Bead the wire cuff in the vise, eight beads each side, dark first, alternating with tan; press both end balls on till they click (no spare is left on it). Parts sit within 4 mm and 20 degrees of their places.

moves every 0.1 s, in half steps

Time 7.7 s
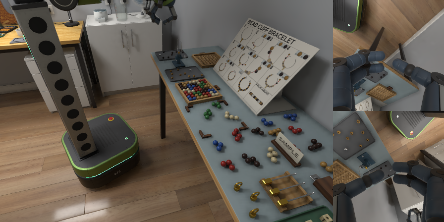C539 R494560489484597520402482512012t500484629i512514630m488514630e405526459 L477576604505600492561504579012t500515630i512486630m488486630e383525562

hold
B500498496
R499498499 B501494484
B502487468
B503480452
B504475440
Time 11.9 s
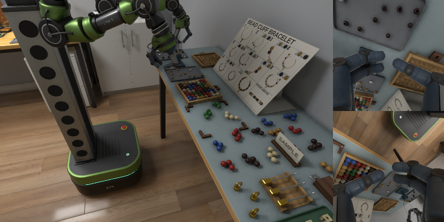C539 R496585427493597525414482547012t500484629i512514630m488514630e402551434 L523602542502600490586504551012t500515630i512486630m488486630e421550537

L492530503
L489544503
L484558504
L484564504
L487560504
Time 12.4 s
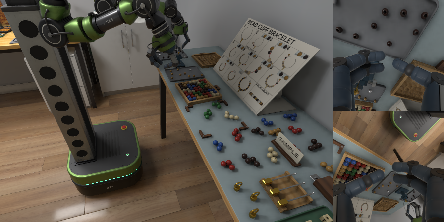C539 R496585427493597525414482547012t500484629i512514630m488514630e402551434 L521612542501600490586504551012t500515630i512486630m488486630e419551537

L492550503
L496536501
L496524501
L497512500
hold
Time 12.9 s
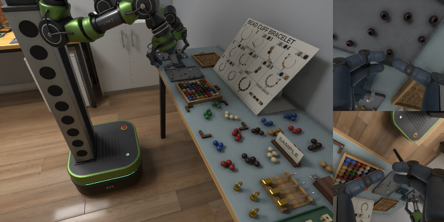C539 R496585427493597525414482547012t500484629i512514630m488514630e402551434 L521618543501600490586504551012t500515630i512486630m488486630e419551537

hold
hold
L499504501
L499508501
L499514501
L499518501
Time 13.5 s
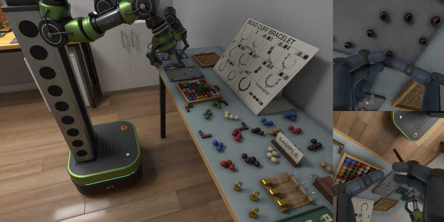C539 R496585427493597525414482547012t500484629i512514630m488514630e402551434 L521620543502600490586504551012t500515630i512486630m488486630e419551537

L499520501
L499518501
L500512500
L499508499
hold
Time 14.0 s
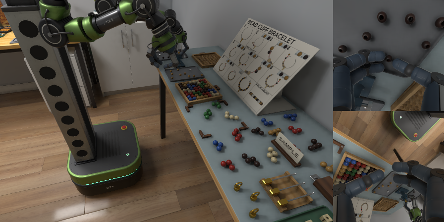C539 R496585427493597525414482547012t500484629i512514630m488514630e402551434 L521623543502600490586504551012t500515629i512486630m488486630e420550537

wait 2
Lt500495500i500505500m500505500
hold
Lt500495500i500505500m500505500
Lt500501500i500499500m500505500
Lt500501500i500499500m500505500
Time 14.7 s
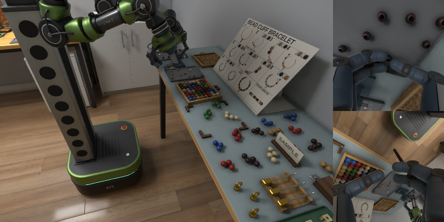C539 R496585427493597525414482547012t500484629i512514630m488514630e402551434 L521623543502600491586503551004t500511629i512489631m488492631e420550537

Lt500499500i500501500m500500499
L499500501m500498500
Li500502499
L499496501
L497490500
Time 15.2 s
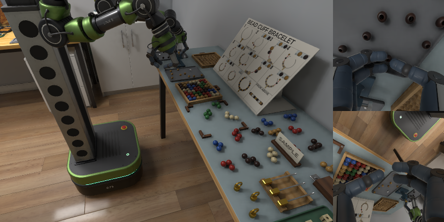C539 R496585427493597525414482547012t500484629i512514630m488514630e402551434 L521623543501600491586504551003t500511629i512489631m488492630e420550537

L497476500497500500500
L497458497494498500500
L496442496486496500500
L496428493476494499500
L496418490466490500500
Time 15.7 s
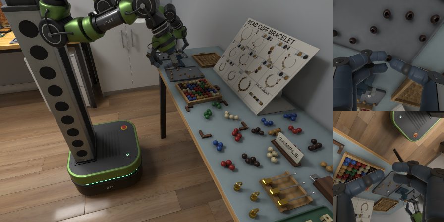C539 R496585427493597525414482547012t500484629i512514630m488514630e402551434 L520615542502599484585507552004t500511630i512489631m488491630e418551538

L494408486459488499500
L496404482455486500500
L494404477452486500500
L496408470451486501500
L497412460451486501500
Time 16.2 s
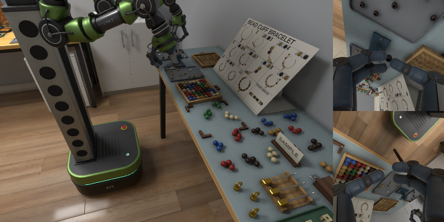C539 R496585428493597525414482547012t500484629i512514630m488514630e402551434 L520596537505589456580523555004t500511630i512489631m488491630e417551540

L499418451451486499500
L501424442451486499500
L501440439453486499500
L500462441458486500500
L496486442460488500500
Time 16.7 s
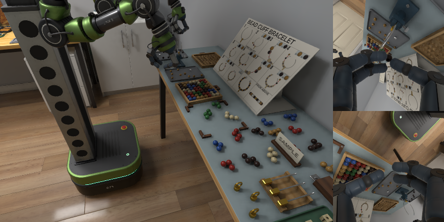C539 R496585428493597525414482547012t500484629i512514630m488514630e402551434 L520582526512570430575540553004t500511630i512489631m488491630e417551541

L494502446466490500500
L494512452470492499500
L493514459476492499500
L494514469482494499500
L496512476
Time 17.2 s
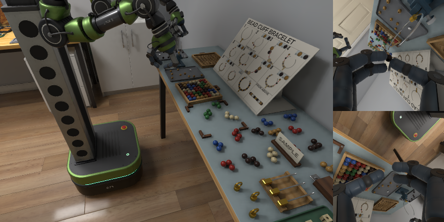C539 R496585428493597525414482547012t500484629i512514630m488514630e402551434 L520583516517555418572550548004t500511630i512489631m488491630e413552540

L497508483494498500500
hold
hold
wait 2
L499500499
L500504497
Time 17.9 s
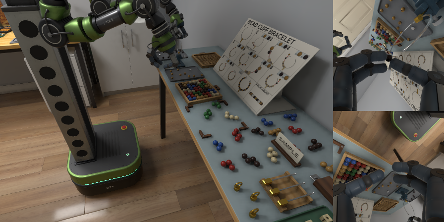C539 R496585428493597525414482547012t500484629i512514630m488514630e402551434 L520584514517553417571551548004t500511630i512489631m488491630e412552539

L501506493
L503506492
L501506490
L501508490
L501508490
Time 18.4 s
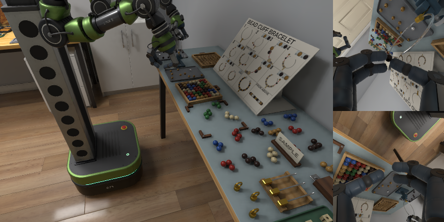C539 R496585427493597525414482547012t500484629i512514630m488514630e402551434 L520586512517553417571551548004t500511630i512489631m488491630e412552539

L501508490
L501506490
L500506489
L500506489
L500508489
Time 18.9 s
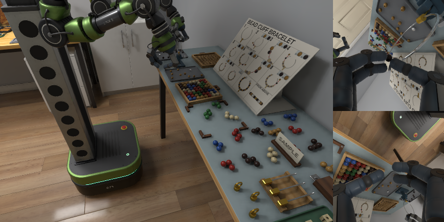C539 R496585427493597525414482547012t500484629i512514630m488514630e402551434 L521587510517553417571551548004t500511630i512489631m488491630e413552539

L500508492
L500508494
L500506494
hold
L499500499
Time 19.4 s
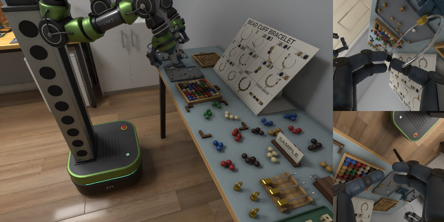C539 R496585427493597525414482547012t500484629i512514630m488514630e402551434 L521589509517553417571551548003t500511630i512489631m488491630e413552539

hold
hold
Li500501500
Lt500501500i500501500
Lt500502500i500498500m500498500
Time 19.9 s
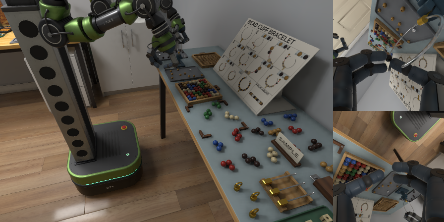C539 R496585427493597525414482547012t500484629i512514630m488514630e402551434 L521589509517553417571551548004t500511630i512489631m488491630e413552539

Lt500503500i500497500m500497500
Lt500504500i500496500m500495500
Li500498500
hold
hold
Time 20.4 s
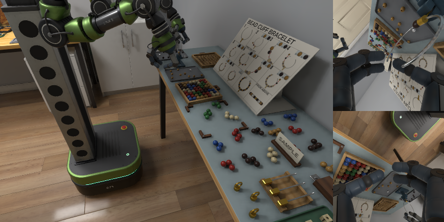C539 R496585427493597525414482547012t500484629i512514630m488514630e402551434 L521589509517553417571551548012t500516630i512486631m488486631e413552539

L497496503m500499500
L496492507
L493484516
L487472524503498500500
L479464521507496504500
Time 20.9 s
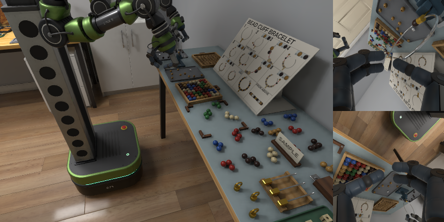C539 R496585427493597525414482547012t500484629i512514630m488514630e402551434 L520586511518554417571551548013t500516630i512486631m488486631e412552539

L469458508517490508500
L462460490525486514500
L458464475531482517500
L458476463534478520500
L458492455535476521500
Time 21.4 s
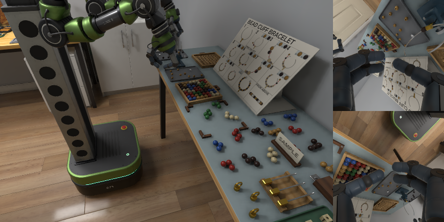C539 R496585427493597525414482547012t500484629i512514630m488514630e402551434 L513580508520570431559547565013t500516630i512486631m488486631e408553537

L463518446537476523500
L469544438538478524500
L477566432538478524500
L483582432537478525500
L492588435537480525500
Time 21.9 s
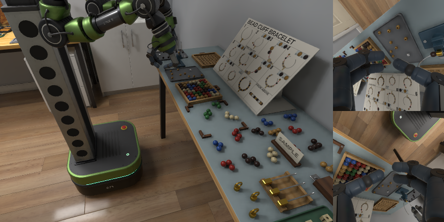C539 R496585427493597525414482547012t500484629i512514630m488514630e402551434 L508592496516588455540536584013t500516630i512486631m488486631e410552533

L499590439535480527500
L504586445534482525500
L504580451533482524500
L506570458528484520500
L503562463525486517500
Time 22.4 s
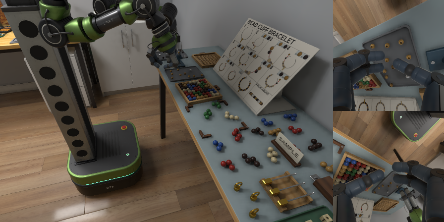C539 R496585427493597525414482547012t500484629i512514630m488514630e402551434 L509609486504597477523521595013t500516630i512486631m488486631e424548523

L503552469520490514500
L500544475517492511500
L500534483511494508500
L499524487508494506500
L499516493
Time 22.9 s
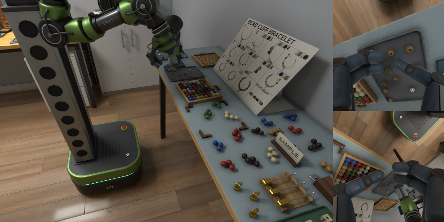C539 R496585427493597525414482547012t500484629i512514630m488514630e402551434 L509617482498599487517513598013t500516630i512486631m488486631e433543515

hold
hold
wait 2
L499502504
L499508504
L500516506
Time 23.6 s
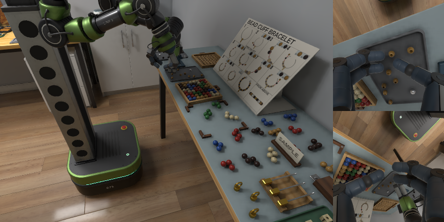C539 R496585427493597525414482547012t500484629i512514630m488514630e402551434 L509618482498599488516512598013t500516630i512486631m488486631e434542514

L500520506
L499520504
L497516503
L499512501
L499508501
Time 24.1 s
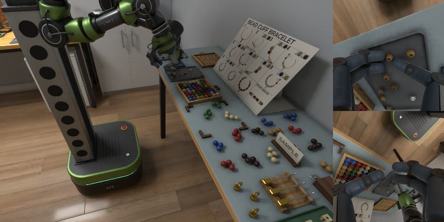C539 R496585427493597525414482547012t500484629i512514630m488514630e402551434 L509622482498599488516512598013t500516630i512486631m488486631e435541514

hold
hold
hold
Lt500495500i500506500m500505500
hold
Lm500505500
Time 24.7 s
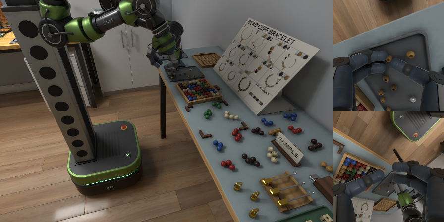C539 R496585427493597525414482547012t500484629i512514630m488514630e402551434 L509623482498599488516512598005t500511629i512490631m488489631e436541513

Lt500500501i500501499m500505500
Lt500501500m500505500
Lt500499500i500501499m500502500
Lm500499500
hold
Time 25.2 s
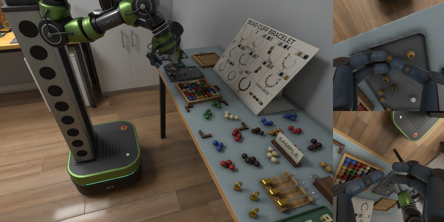C539 R496585427493597525414482547012t500484629i512514630m488514630e402551434 L509623482498599488516512598003t500511629i512489631m488493631e436541513

hold
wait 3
L497496500
L497488500
L497476503499502499500
L496460507496504499500
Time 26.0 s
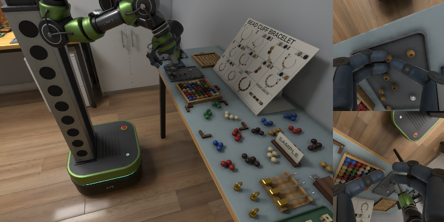C539 R496585427493597525414482547012t500484629i512514630m488514630e402551434 L509621482498599488517513598003t500511630i512489631m488492631e435542514

L493444516490508496500
L489428525482512490500
L486418534473516487500
L483408542467520484500
L483404548465522482500
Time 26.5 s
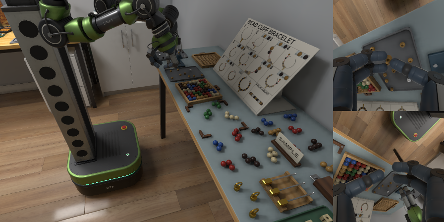C539 R496585427493597525414482547012t500484629i512514630m488514630e402551434 L508608487502597475526524594003t500511630i512489631m488492631e424548522

L484402552463524480500
L490406555462524479500
L500410557462526479500
L510418558462526479500
L520424562462526479500
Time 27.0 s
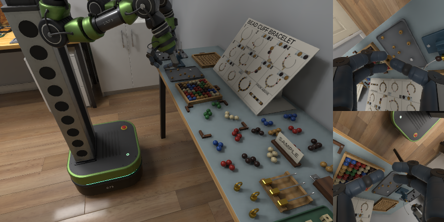C539 R496585427493597525414482547012t500484629i512514630m488514630e402551434 L507589497509586450545542579003t500511630i512489631m488492631e412552532

L527440564462524482500
L533460561462524482500
L534482557463522483500
L534498551466520486500
L533508544469518486500
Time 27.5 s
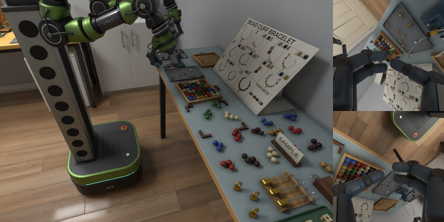C539 R496585427493597525414482547012t500484629i512514630m488514630e402551434 L513581508508569428563553557003t500511630i512489631m488492631e414552537

L530512538473514487500
L524512530477512489500
L520512523483510492500
L516512516486508494500
L511510508490504496500
